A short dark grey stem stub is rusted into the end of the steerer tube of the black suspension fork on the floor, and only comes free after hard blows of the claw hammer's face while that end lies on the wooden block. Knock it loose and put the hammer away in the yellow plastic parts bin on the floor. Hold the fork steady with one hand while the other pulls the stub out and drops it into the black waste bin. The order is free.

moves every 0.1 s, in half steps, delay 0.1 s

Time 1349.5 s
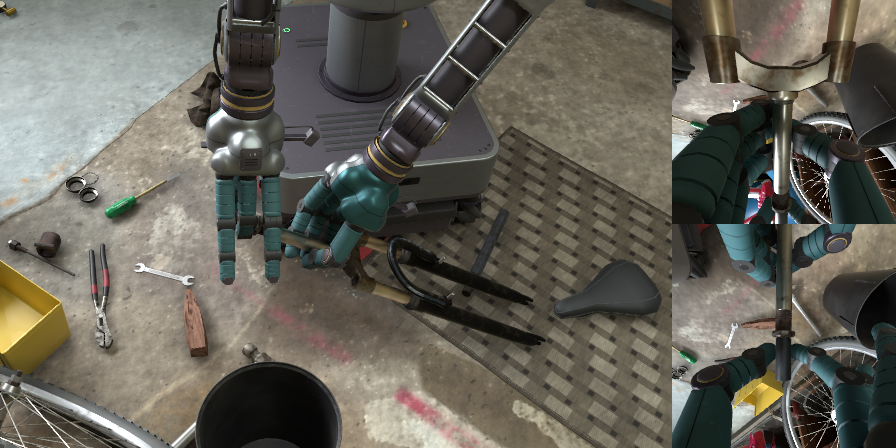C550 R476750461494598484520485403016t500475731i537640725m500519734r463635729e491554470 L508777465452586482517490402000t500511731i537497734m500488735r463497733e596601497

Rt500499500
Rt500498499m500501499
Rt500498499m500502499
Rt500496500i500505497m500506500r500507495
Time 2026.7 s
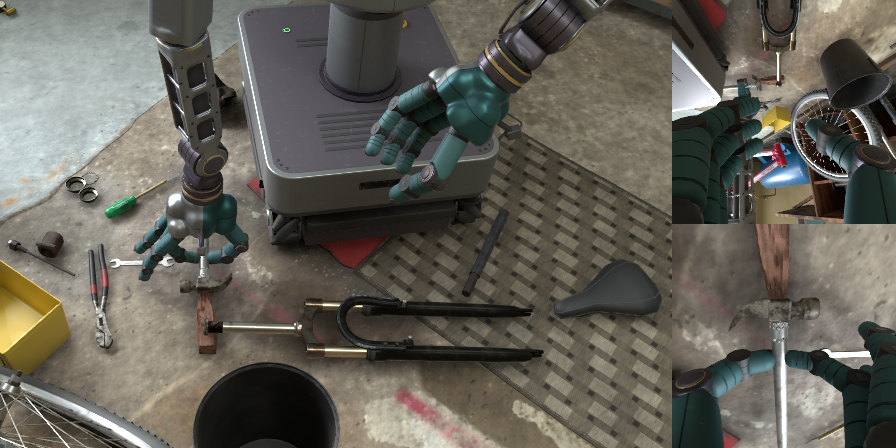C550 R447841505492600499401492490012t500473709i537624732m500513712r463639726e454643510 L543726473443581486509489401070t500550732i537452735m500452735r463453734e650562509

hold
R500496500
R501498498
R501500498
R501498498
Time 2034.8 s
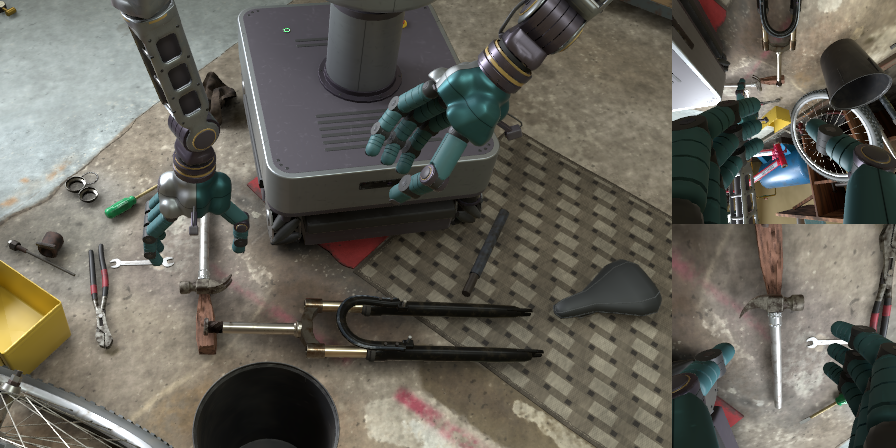C550 R445825505494600497401493490146t500407732i537582735m500581735r463579734e439628504 L543726473443581486509489401070t500550732i537452735m500452735r463453734e650562509

R503508503497500497500t500510500i500489500m500488500r500488500
R504508502t500511500i500488500m500488500r500488500
R503510503497500497500t500511500i500488500m500488500r500488500
R506510502t500512500i500488500m500488500r500488500
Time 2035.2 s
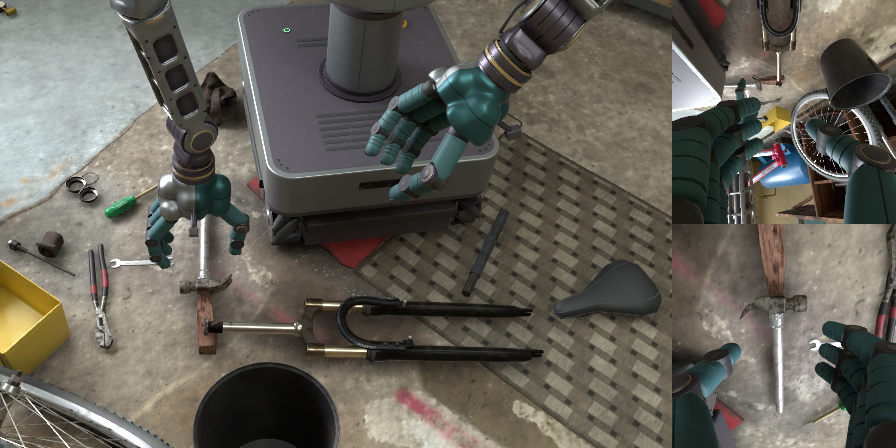C550 R446828505496600496401495490121t500417732i537568735m500567735r463565734e437630507 L543726473443581486509489401070t500550732i537452735m500452735r463453734e650562509

R503510503497500497500t500512500i500488500m500488500r500488500
R502508501t500511500i500488500m500488500r500488500
R501508503497502497500t500512500i500488500m500488500r500488500
R504508502t500512500i500488500m500488500r500488500
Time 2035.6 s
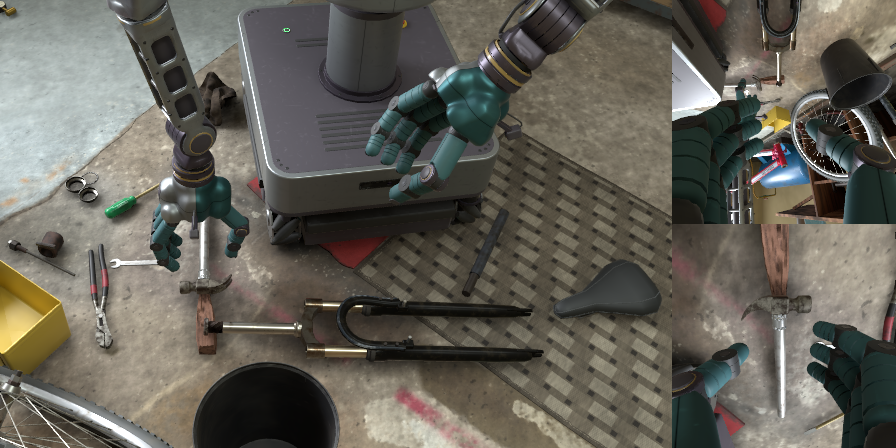C550 R447831506498600495401497490094t500431732i537554735m500553735r463550735e436633510 L543726473443581486509489401070t500550732i537452735m500452735r463453734e650562509

R504508502496500498500t500512500i500487500m500488500r500488500
R504506502496500498500t500512500i500488500m500489500r500495500
R503506503t500512500i500494500m500495500r500495500
R502504501499500497500t500512500i500496500m500496500
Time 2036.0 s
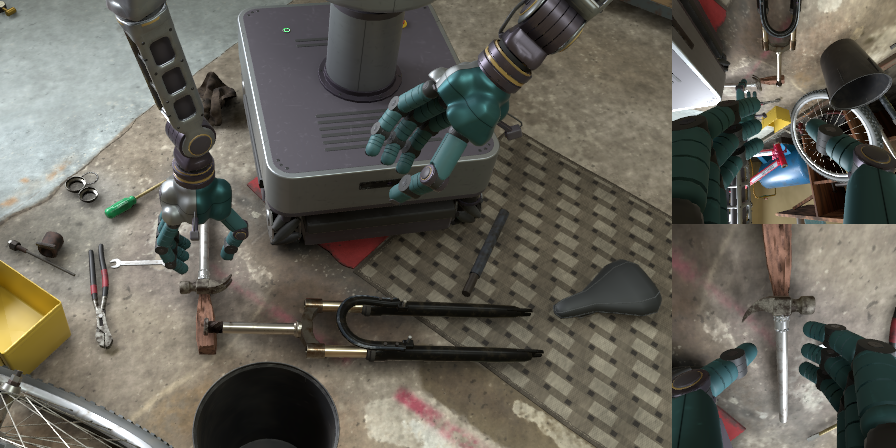C550 R447833506499600494400499491067t500444732i537539735m500538735r463537735e434636513 L543726473443581486509489401070t500550732i537452735m500452735r463453734e650562509

R502504501499500497500t500512500r500498500
R500502500t500512500
R502500501498500499500t500503499i500497499m500497499r500498499
R502498501t500501500i500499500m500500499r500499500
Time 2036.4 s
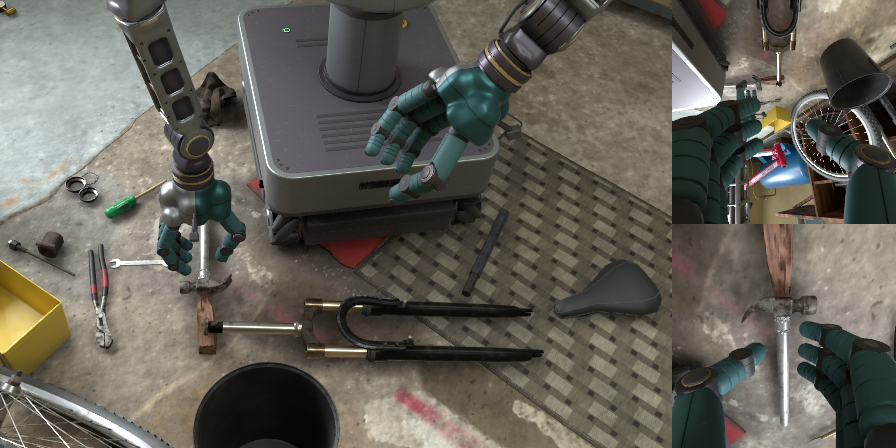C550 R448835506501600494400500491049t500457732i537536735m500535735r463535734e434637515 L543726473443581486509489401070t500550732i537452735m500452735r463453734e650562509

Rt500501500m500501500r500501500
Rt500507499i500498500m500498500r500498500
Rt500511497i500495498m500496499r500496499
Rt500502500i500501500m500501500r500501500
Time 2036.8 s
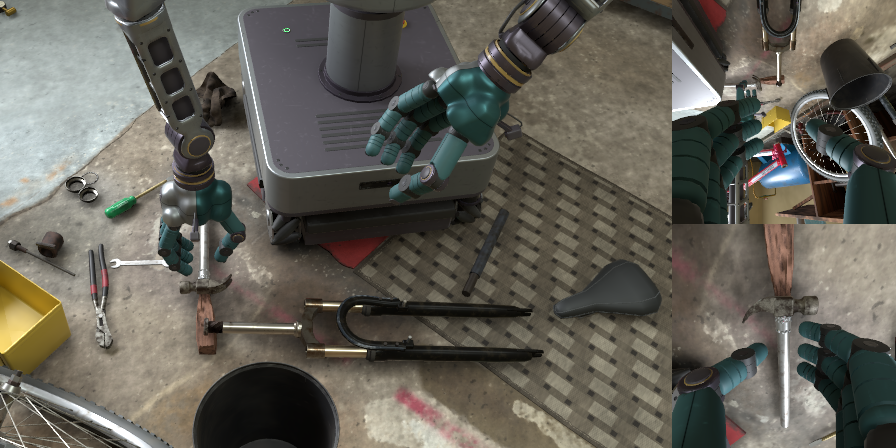C550 R448835506501600493400500491046t500460732i537534735m500534734r463535734e433638516 L543726473443581486509489401070t500550732i537452735m500452735r463453734e650562509

Rt500499501
Ri500503501m500503501r500503501
hold
R500498500
R500502500
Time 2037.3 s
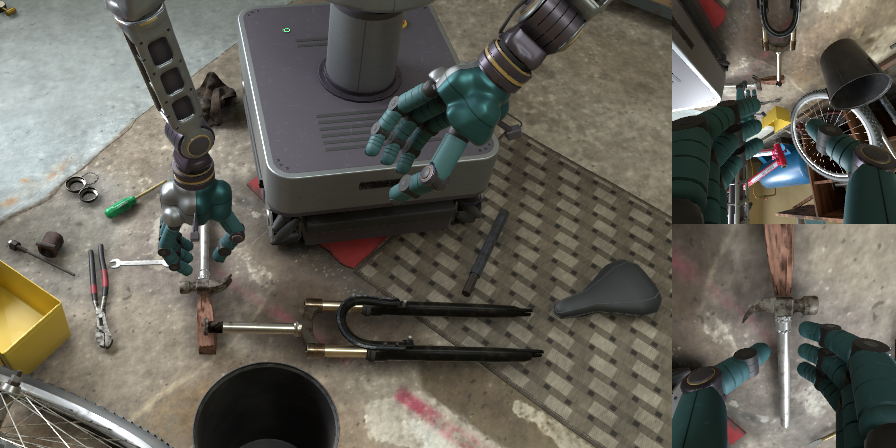C550 R448835506501600493400500491044t500463732i537534734m500535734r463535735e433638516 L543726473443581486509489401070t500550732i537452735m500452735r463453734e650562509

R500508500
R500514500
R499518502
R499516502
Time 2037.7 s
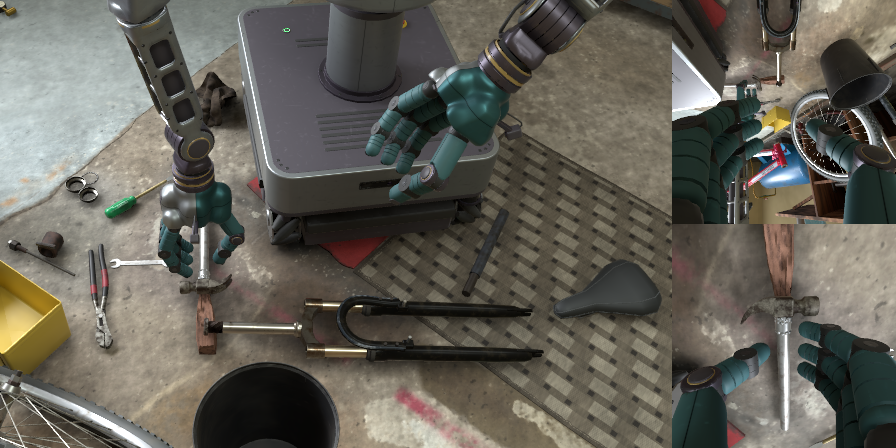C550 R448837506501600493400500491044t500463732i537534734m500535735r463535735e435640517 L543726473443581486509489401070t500550732i537452735m500452735r463453734e650562509

R500514500
R500510500
R500506500
R500500500
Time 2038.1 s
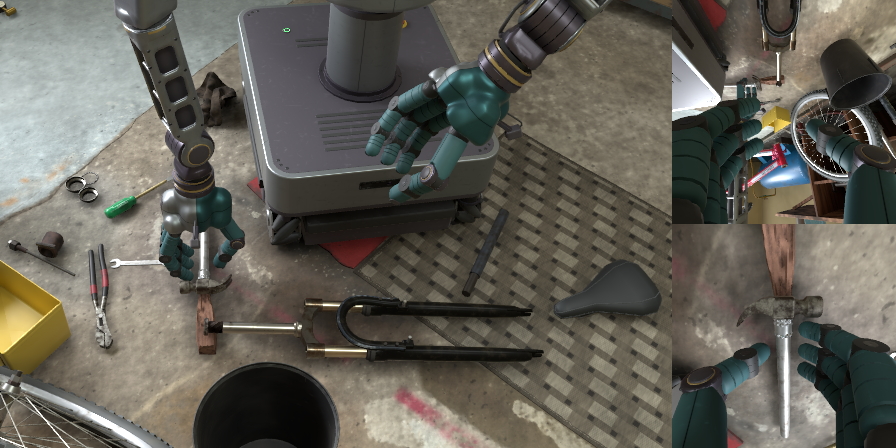C550 R448841506501600493400500491044t500463732i537534734m500535735r463535735e438643519 L543726473444581486509489401070t500550732i537452735m500452735r463453734e650562509

hold
hold
hold
R501498503t500501500i500499500m500498500r500498500
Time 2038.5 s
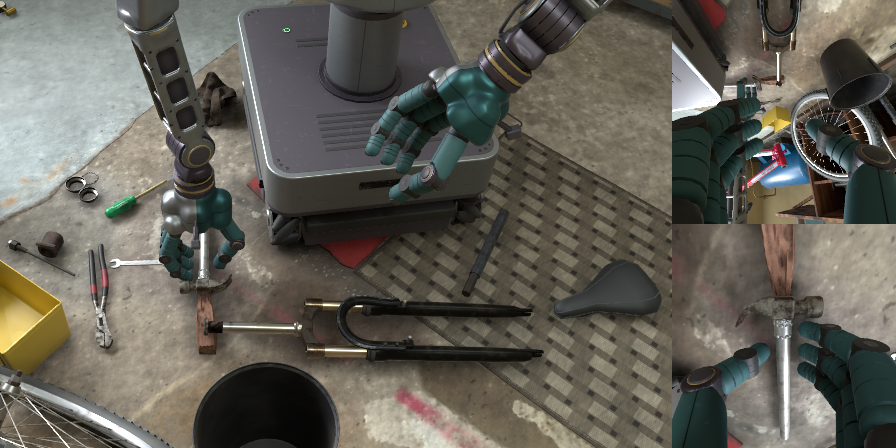C550 R448841506501600493400500491044t500463732i537534734m500535735r463535735e438644519 L543726473443581486509489401070t500550732i537452735m500452735r463453734e650562509

R503498503t500505500i500495500m500495500r500495500
Rr500495500
R502496501t500505500i500495500m500495500r500495500
Rt500505500i500495500m500495500r500495500
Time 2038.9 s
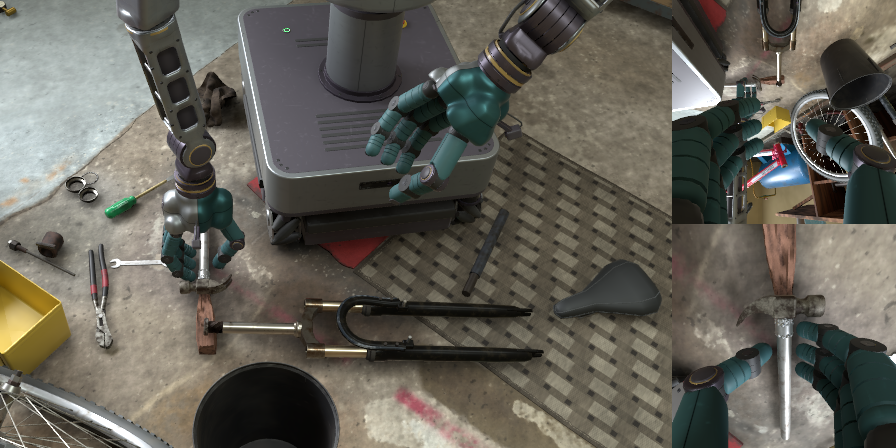C550 R448842506501600493400500491036t500467732i537530734m500531734r463531735e438644520 L543726473443581486509489401070t500550732i537452735m500452735r463453734e650562509

Rt500504500i500495500m500495500r500495500
Rt500504500i500495500m500495500r500495500
Rt500504500i500495500m500495500r500495500
Rt500504500i500495500m500495500r500495500
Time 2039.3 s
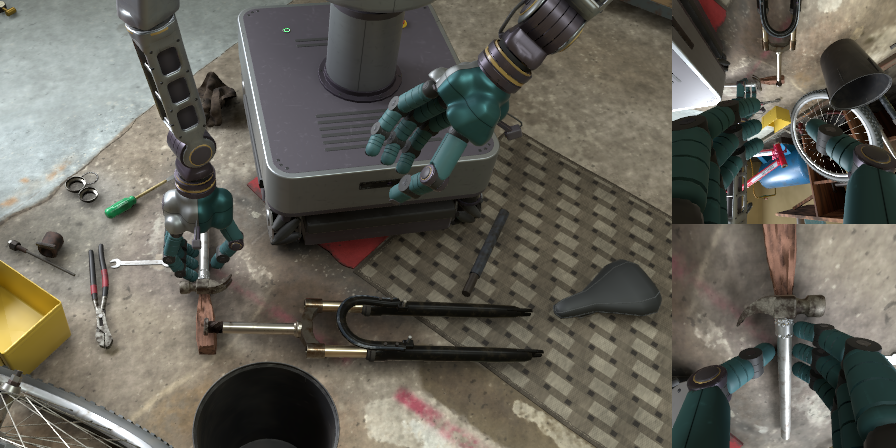C550 R448842506501600493400500491026t500471732i537525734m500525735r463525735e438644520 L543726473443581486509489401070t500550732i537452735m500452735r463453734e650562509

Rt500504500i500495500m500495500r500495500
Rt500504500i500495500m500495500r500499500
Rt500501500i500499500m500499500r500499500
Rt500508497i500497498m500496498r500495498
Rt500515494i500493497m500493497r500491497
Rt500518492i500491496m500490496r500490496
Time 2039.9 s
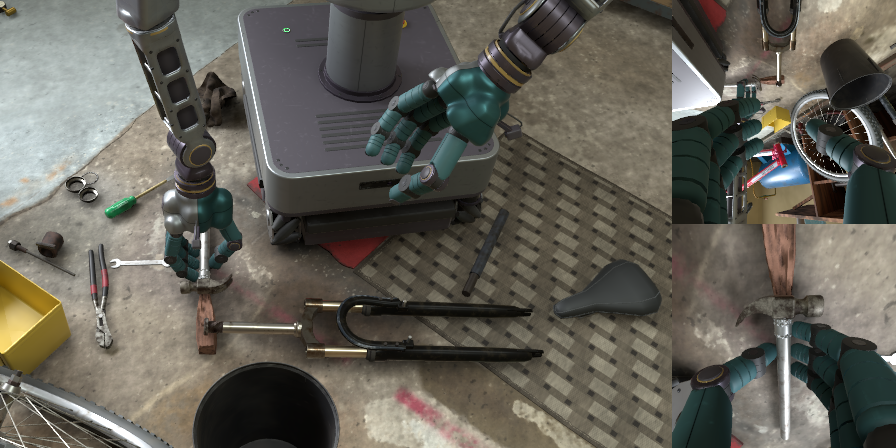C550 R448842506501600493400500491018t500475732i537521734m500521735r463522735e438644520 L543726473443581486509489401070t500550732i537452735m500452735r463453734e650562509

hold
R500492500t500517493i500490496m500490496r500490496
R500488500i500490497
R500482500
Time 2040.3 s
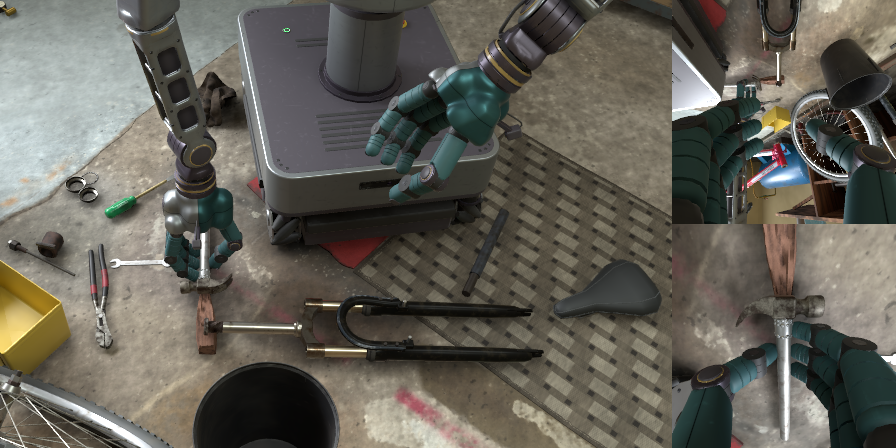C550 R448842506501600493400500491016t500476731i537520734m500521734r463521734e438644520 L543726473443581486509489401070t500550732i537452735m500452735r463453734e650562509

R500478500r500490497
R498474499
R499468502
R498468504
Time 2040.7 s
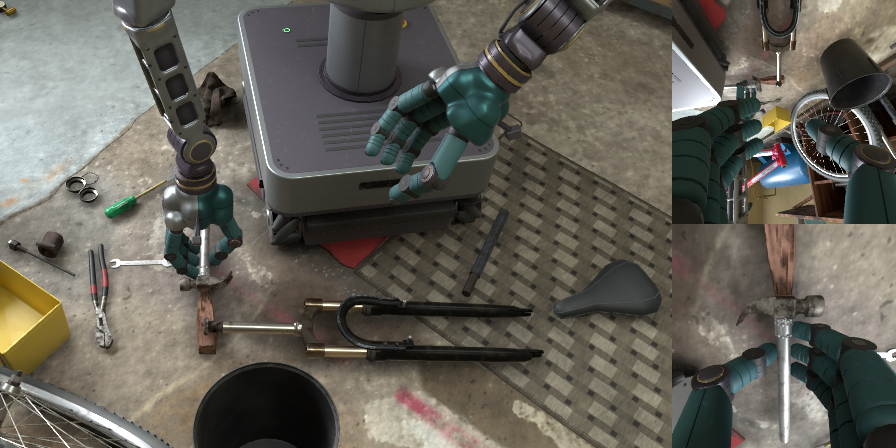C550 R448838507500600493400500491016t500476731i537521735m500521734r463521734e436641518 L543726473443581486509489401070t500550732i537452735m500452735r463453734e650562509

R500472506
R498478506
R500482506
hold
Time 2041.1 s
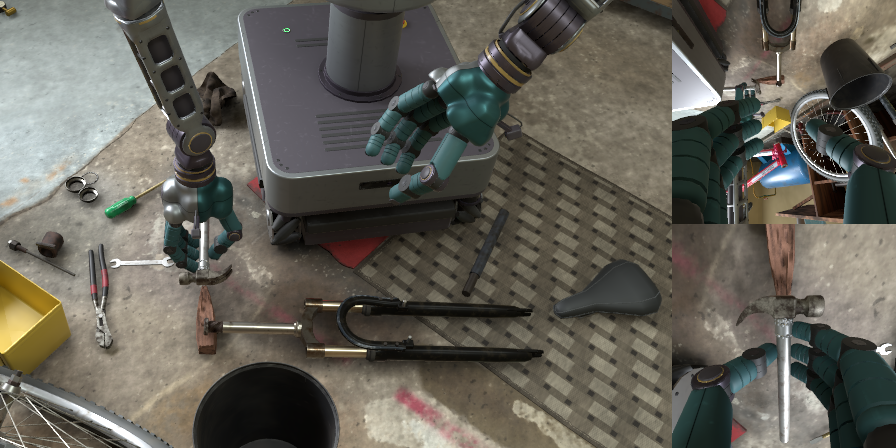C550 R448834508500600493400500491016t500476731i537521735m500521734r463521734e433637516 L543726473443581486509489401070t500550732i537452735m500452735r463453734e650562509

hold
hold
R500492500498500499500
hold
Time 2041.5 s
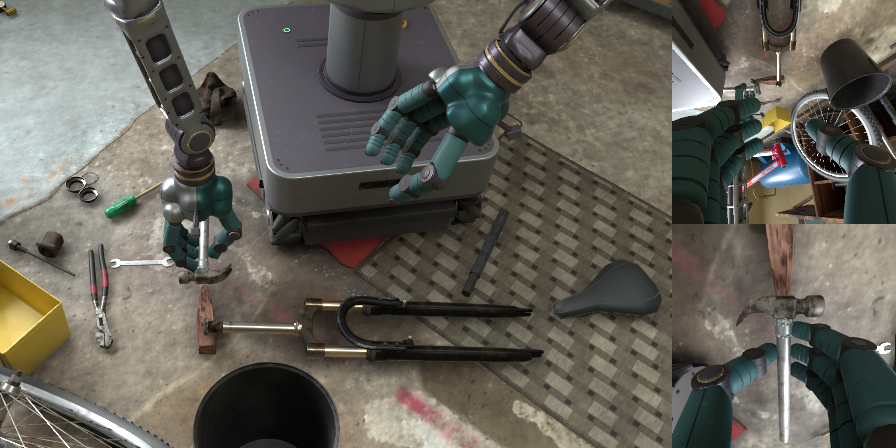C550 R448834508501600493400500491016t500476731i537521735m500521734r463521734e432637516 L543726473443581486509489401070t500550732i537452735m500452735r463453734e650562509

R490478498500494500500
R479458498502486501500
R464436494504478502500
R457424495506474500500
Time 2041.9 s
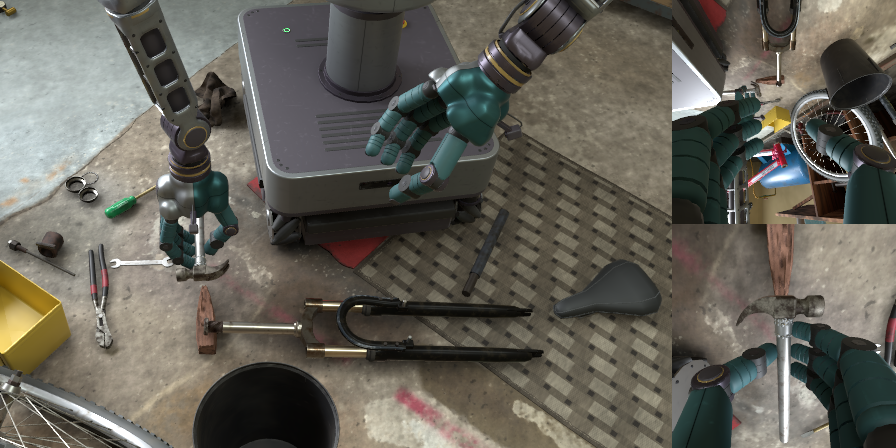C550 R445829508501600494401500484016t500476731i537521735m500521734r463520734e430633514 L543726473443581486509489401070t500550732i537452735m500452735r463453734e650562509

R455426493507472503500
R455436493507470503500
R460452492505470504500
R459464494501470507500
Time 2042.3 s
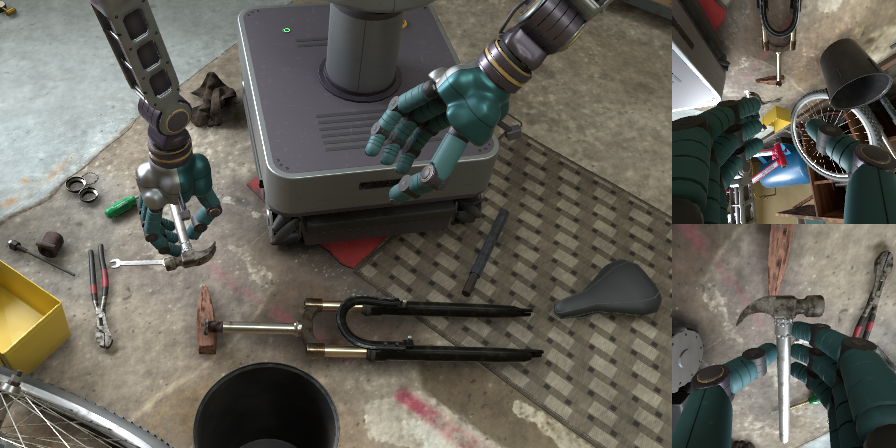C550 R436816506499600498406499465016t500476731i537521735m500521734r463520734e427620506 L543726473443581486509489401070t500550732i537452735m500452735r463453734e650562509

R466474495501470509500
R464478492498470510500
R466480493498470510500
R467482497498470510500
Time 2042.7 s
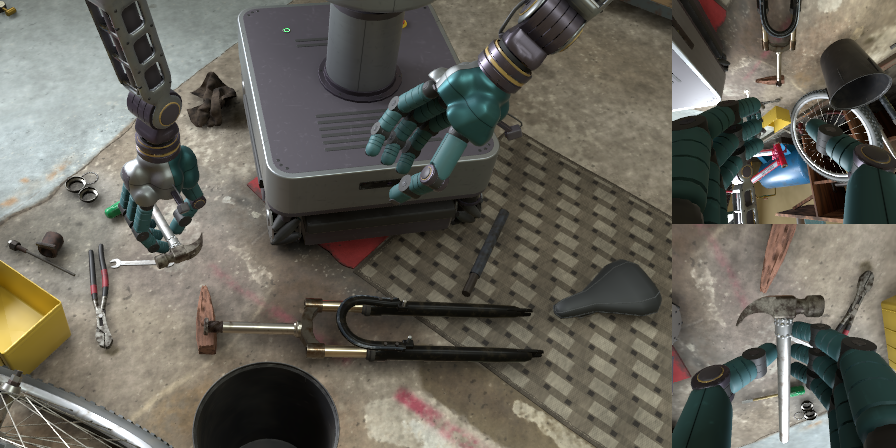C550 R428812505494600497416494446016t500476731i537521735m500521734r463520734e429614501 L543726473443581486509489401070t500550732i537452735m500452735r463453734e650562509

R468482493498470510500i500489496r500491497
R466482493498470510500
R464482492496470509500
R466482495497472507500
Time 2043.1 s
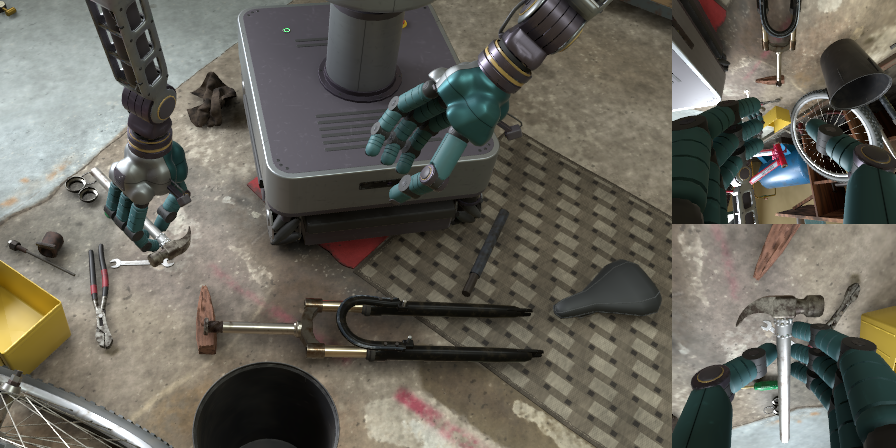C550 R422810503489599494431488429016t500476731i537521735m500521734r463521734e431613498 L543726473443581486509489401070t500550732i537452735m500452735r463453734e650562509

R465480496497472507500
R466480493496472509500
R466480493498470510500
R466482495498470510500
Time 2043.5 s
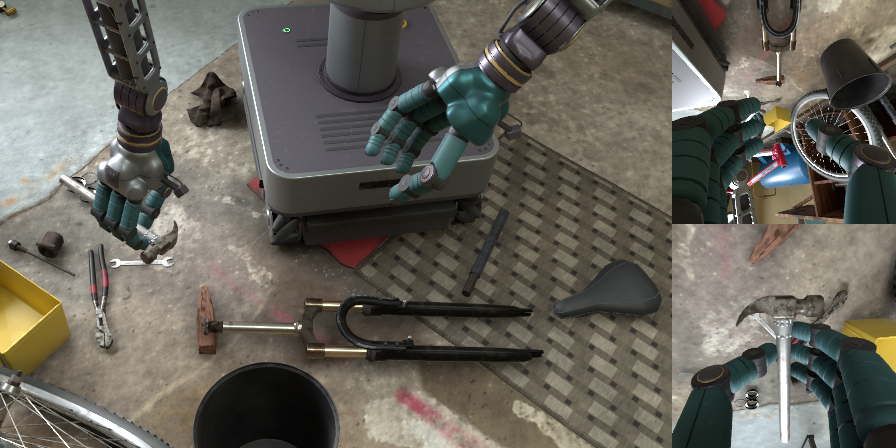C550 R414807502485598489448483416016t500476731i537520735m500521734r463521734e432611497 L543726473443581486509489401070t500550732i537452735m500452735r463453734e650562509

R466482495496470509500
R465482496496472509500
R466480495496472509500
R466480493499472508500
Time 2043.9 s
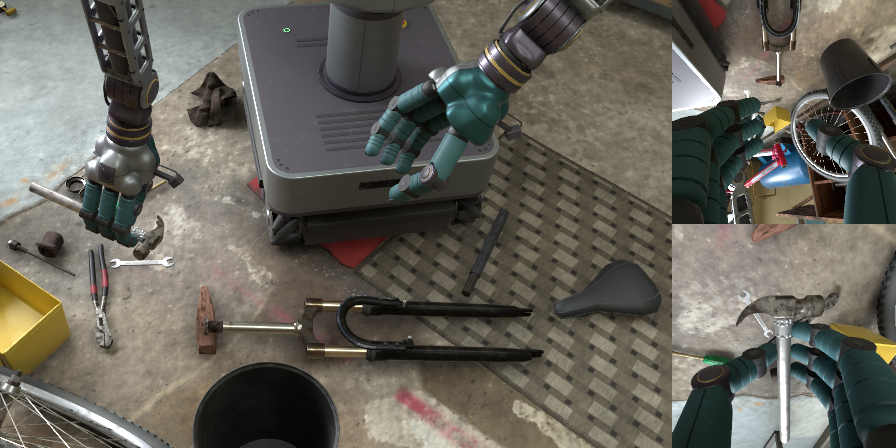C550 R407805500482597484468479408016t500476731i537520735m500521734r463521734e433611496 L543726473443581486509489401070t500550732i537452735m500452735r463453734e650562509

R466482495499470508500
R464482494496470509500
R465482496496472509500
R467480497496472509500
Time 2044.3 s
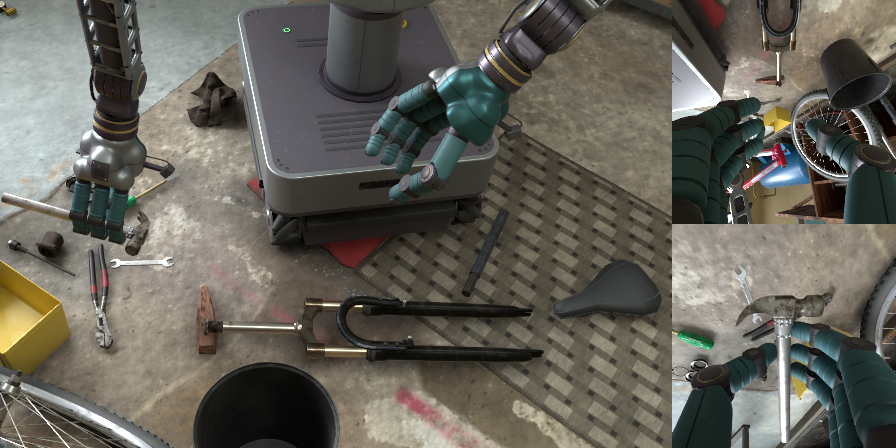C550 R399802498480596478490476403016t500476731i537520735m500521734r463521734e434611496 L543726473443581486509489401070t500550732i537452735m500452735r463453734e650562509

R469482496497474507500
R473484498497478507500
R477486497498484506500
R486488498498486504500
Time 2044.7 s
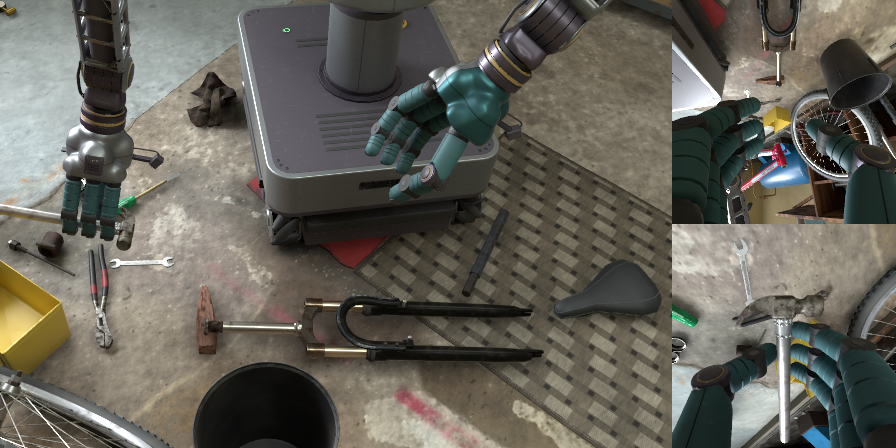C550 R393800497479594473509474404016t500476731i537520735m500521734r463521734e434612496 L543726473443581486509489401070t500550732i537452735m500452735r463453734e650562509

R489490500
R496492500499498502500
hold
hold
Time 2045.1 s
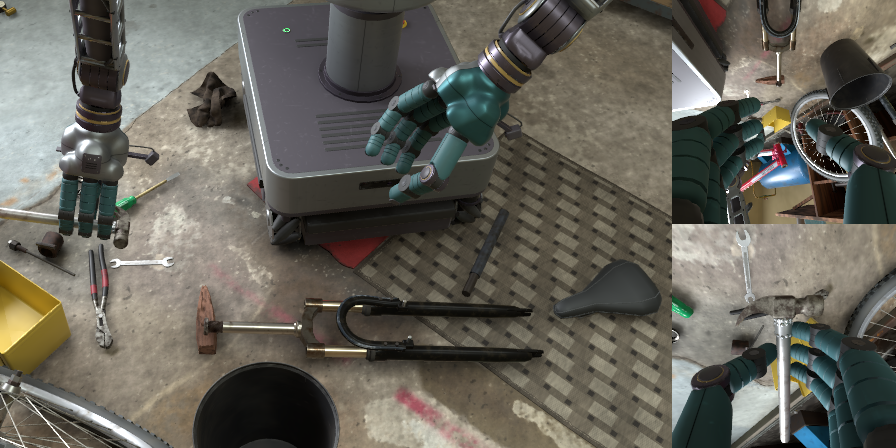C550 R391800497479594472514474404016t500476731i537520735m500521734r463521734e434613497 L543726473443581486509489401070t500550732i537452735m500452735r463453734e650562509

hold
R495496496502496496500
R486500492502492494500
R476502486505488493500i500489495
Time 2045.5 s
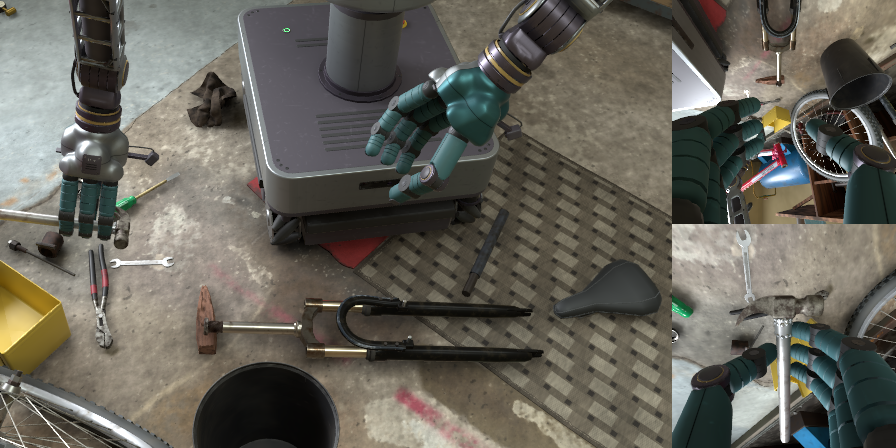C550 R391800496480594472515475404016t500476731i537520735m500521734r463521734e434613497 L543726473443581486509489401070t500550732i537452735m500452735r463453734e650562509

R473504482505484493500
R466502473504480495500
R461504469505478498500
R459500462506478500500
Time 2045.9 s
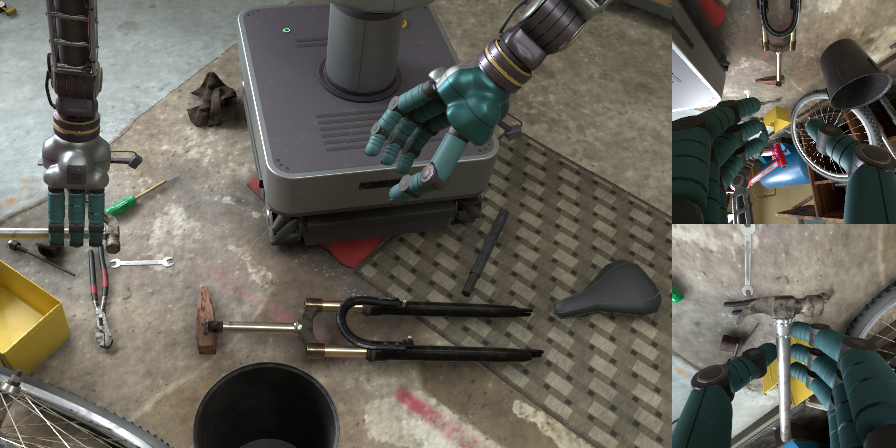C550 R385803492487596474526478406016t500476731i537520734m500520734r463521734e426613502 L543726473444581486509489401070t500550732i537452735m500452735r463453734e650562509

R458498459505478504500
R461494458503480510500
R465494460501480513500
R469492459498482516500
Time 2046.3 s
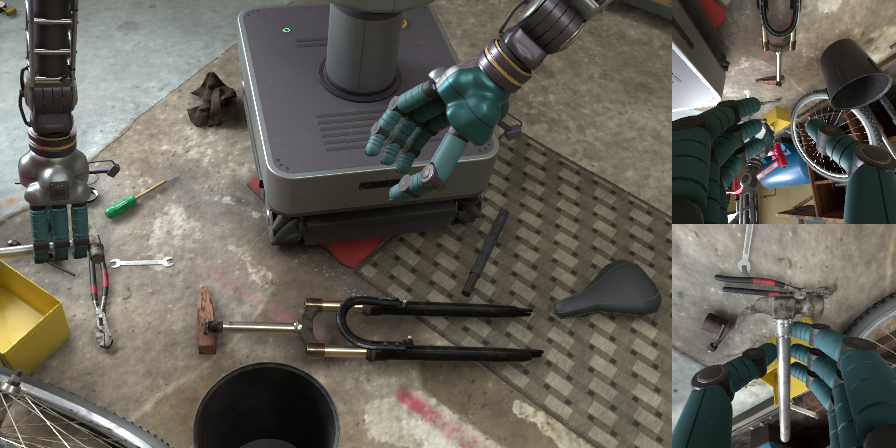C550 R377804483487596476541483410016t500476731i537520734m500520734r463521734e422614506 L543726473444581486509489401070t500550732i537452735m500452735r463453734e650562509

R469490464497484518500
R474490463496484520500
R474488463495486522500
R478488465495488524500e579542476
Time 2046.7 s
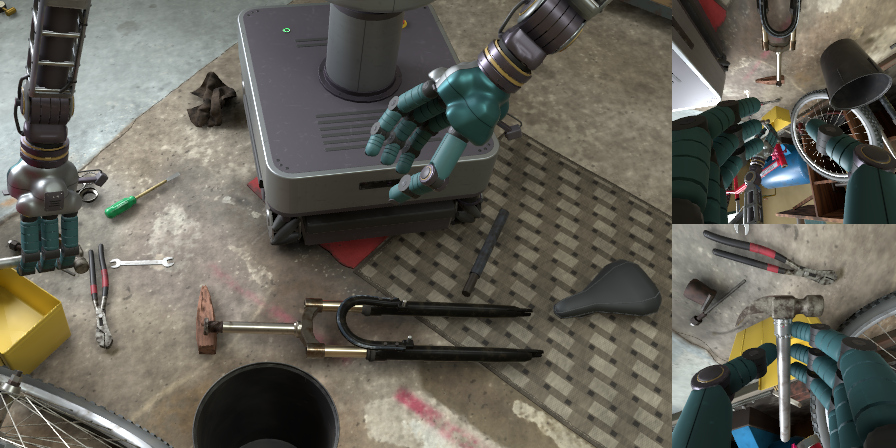C550 R371804475479594472554487417016t500476731i537520734m500521734r463521734e429618503 L543726473444581486509489401070t500550732i537452735m500452735r463453734e650562509

R477486467493490523500e586546481
R477484467492490525500e583550487
R479484468492490525500e576550494
R481486468489492526500e568548504
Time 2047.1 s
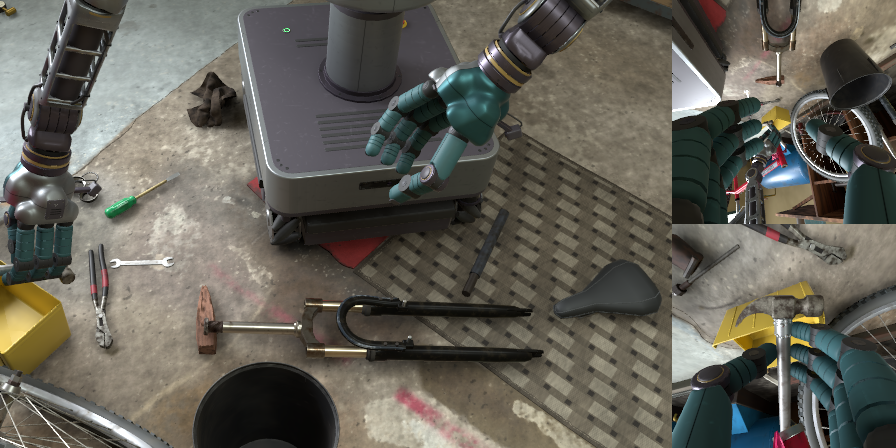C550 R366802468469589466562491422016t500476731i537520734m500521734r463521734e442625500 L543726473444581486509489401070t500550732i537452735m500452735r463453734e650562509

R484486472488494523500e553544509
R489488485492498519500e534530505
Re521516502
hold
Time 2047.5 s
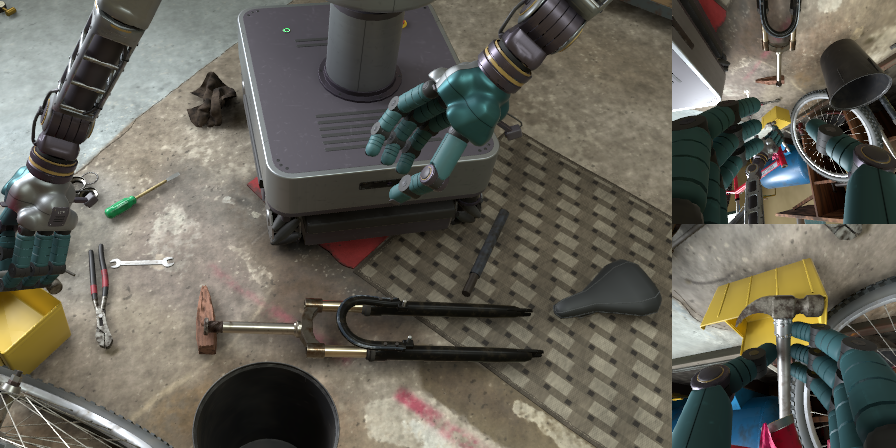C550 R362801463460582460566495425016t500476731i537520734m500521734r463521734e451632501 L543726473444581486509489401070t500550732i537452735m500452735r463453734e650562509

R501490503499500502500
hold
hold
R497492497498498504500
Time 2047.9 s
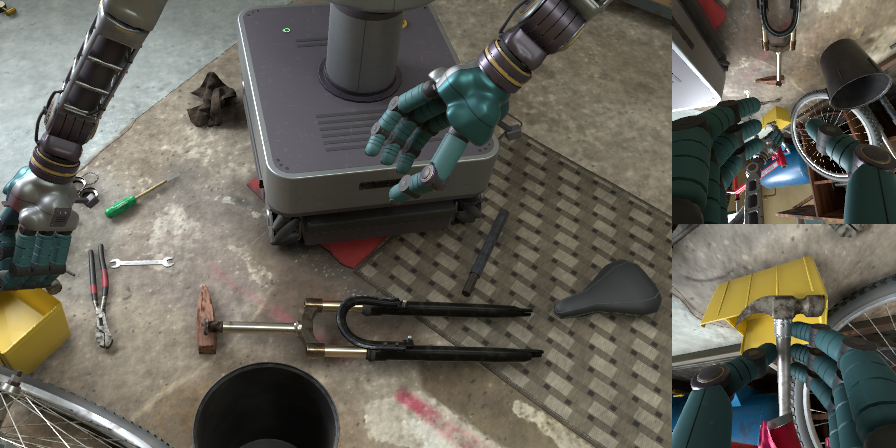C550 R363801463459582459566495425016t500476731i537520734m500521734r463521734e452633501 L543726473443581486509489401070t500550732i537452735m500452735r463453734e650562509

R494490489496498509500e506516507
R493490484494498510500e507520509
R492488484493498512500e509520510
R489488480491496516500e510528517
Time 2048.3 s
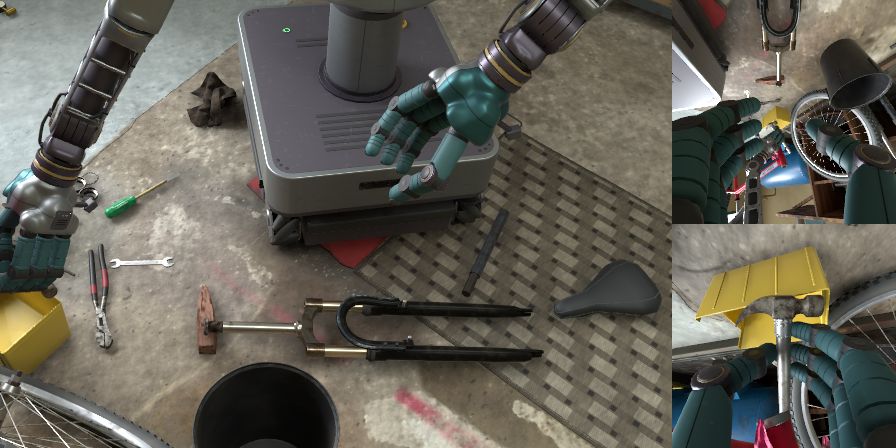C550 R361801461455578456567497426016t500476731i537520734m500521734r463521734e453635502 L543726473443581486509489401070t500550732i537452735m500452735r463453734e650562509

R486488477488496519500e505534526
R484490476485498520500e499540534
R485490479485498522500e494542541
R489494480485500522500e482544549
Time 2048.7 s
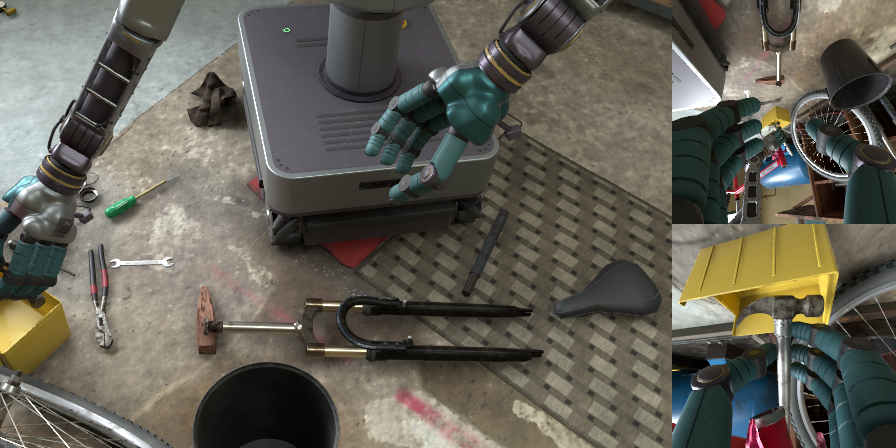C550 R358800456447568450568499427016t500476731i537520734m500521734r463521734e454640507 L543726473444581486509489401070t500550732i537452735m500452735r463453734e650562509

R493502486484502517500e462542562
R503516493487504510500e441542575
R494514493489504506500e435538586
R483504495491504501500e443528570
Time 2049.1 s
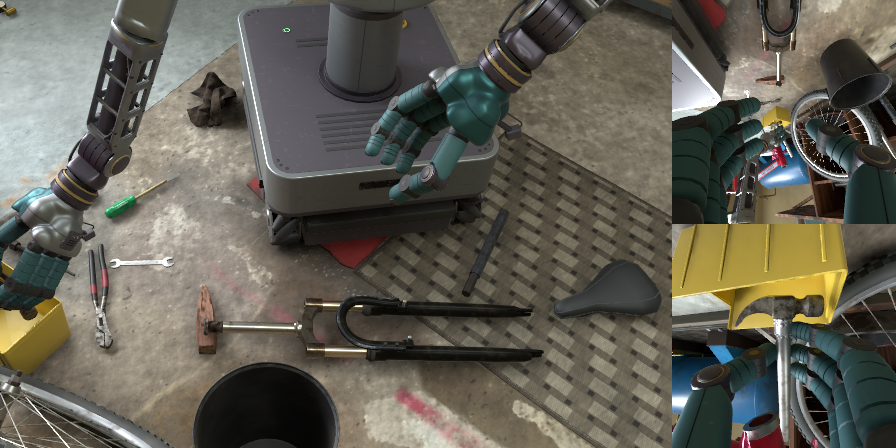C550 R357803453439558446566501425016t500476731i537520734m500520734r463521734e448648518 L543726473444581486509489401070t500550732i537452735m500452735r463453734e650562509

R477500497494502493500e460514544
R489504500497500486500e473502519
R497508503500500485500e482498508
R498506504501500487500e485496505
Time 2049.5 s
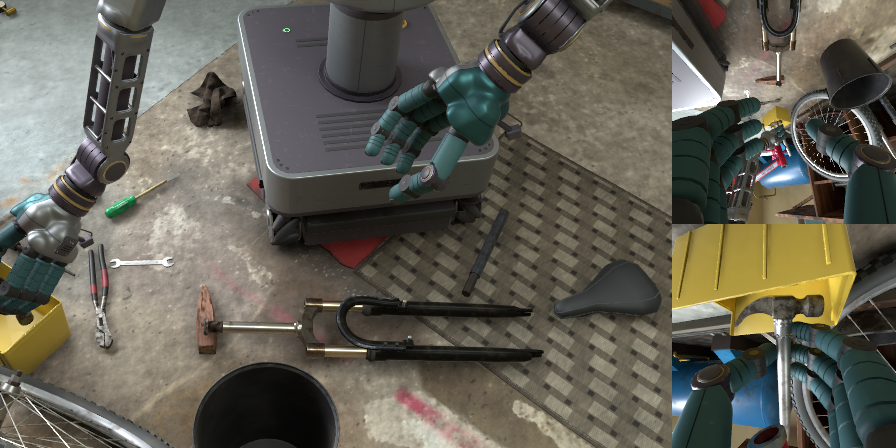C550 R354806453439559447563497423016t500476731i537520734m500520734r463521734e441652529 L543726473443581486509489401070t500550732i537452735m500452735r463453734e650562509

R500506504501500487500
R503504503501500487500
R501502503501500487500
R501502503502500490500
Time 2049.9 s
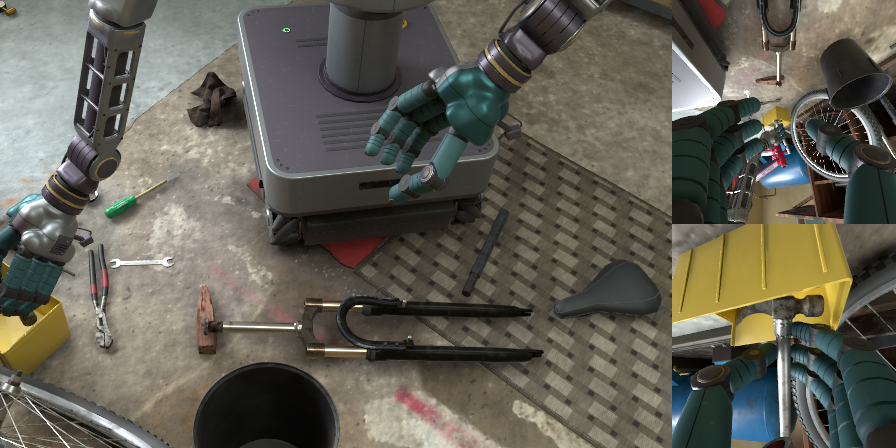C550 R354808454443564448563492422016t500476731i537520734m500520734r463521734e438651529 L543726473443581486509489401070t500550732i537452735m500452735r463453734e650562509

R500502504500502489500
R501500503499500491500
R499498502501500492500
R502498501500500494500
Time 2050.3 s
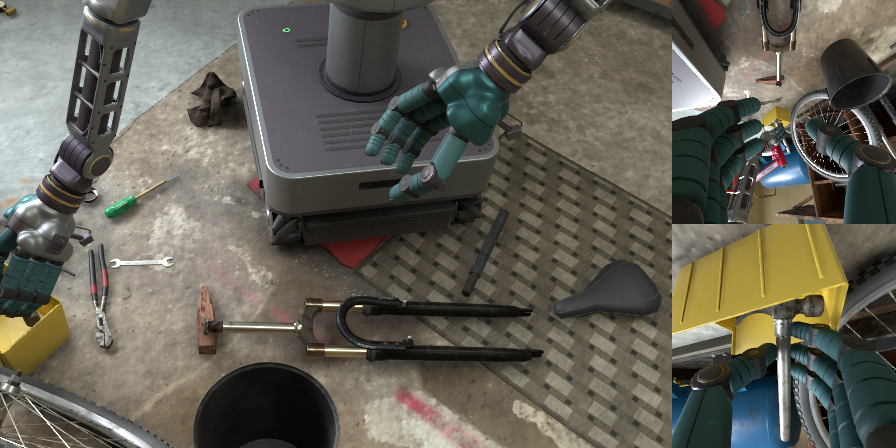C550 R354811454447568449561489422016t500476731i537520734m500520734r463521734e437651530 L543726473443581486509489401070t500550732i537452735m500452735r463453734e650562509

R502496501500500494500
R503498503500500494500
R500496500500500496500
R502496501
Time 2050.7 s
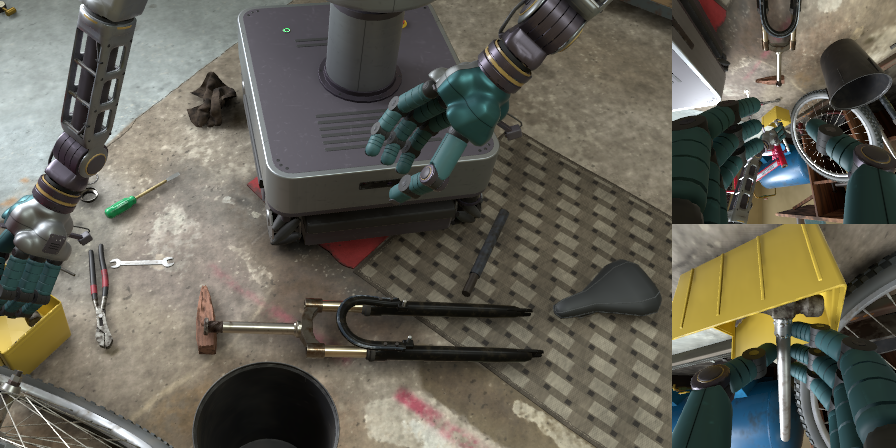C550 R354812454450570449561487422016t500476731i537520734m500520734r463521734e436651531 L543726473443581486509489401070t500550732i537452735m500452735r463453734e650562509

R503494503499500497500
hold
hold
hold
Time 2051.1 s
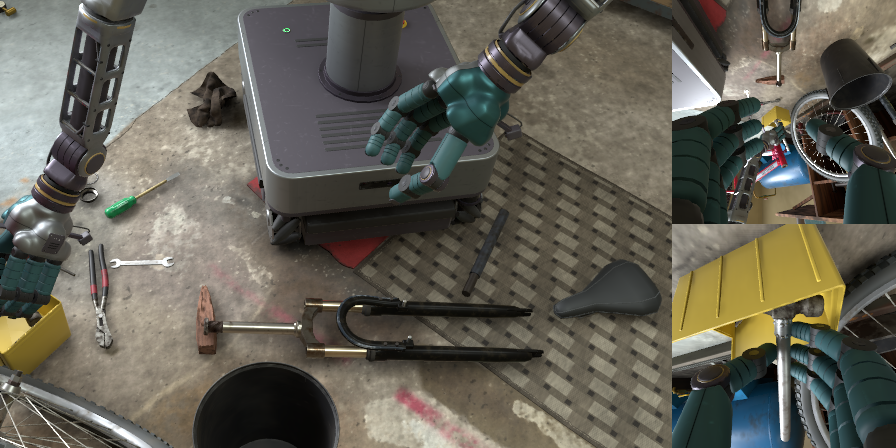C550 R354812454451570449561485422016t500476731i537520734m500520734r463521734e435651531 L543726473443581486509489401070t500550732i537452735m500452735r463453734e650562509

hold
R500494500t500515494i500490496m500492497r500491497
Rt500507498i500495499m500496499r500496499
Rt500499500i500501500m500501500r500501500
hold
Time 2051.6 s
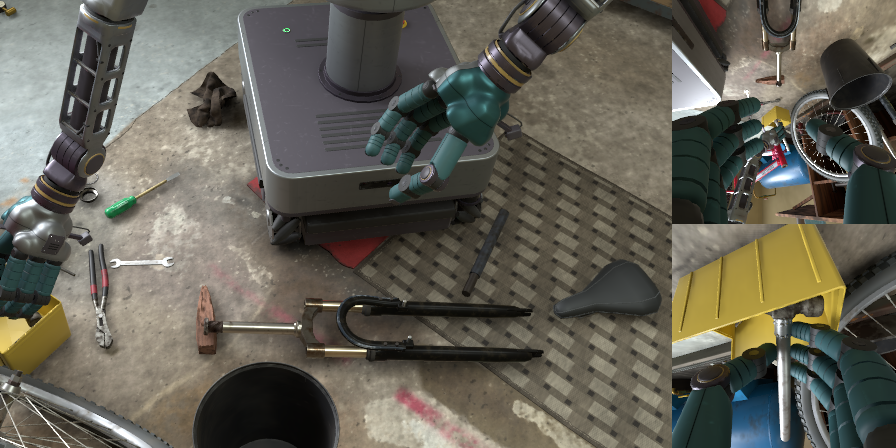C550 R354812454451570449561485422017t500476731i537520734m500521734r463521735e436652532 L543726473443581486509489401070t500550732i537452735m500452735r463453734e650562509

Rt500499500i500502500m500502500r500502500
Rt500499500i500503500m500502500r500502500
Rt500492500i500509500m500509500r500509500
Rt500491500i500510500m500510500r500510500
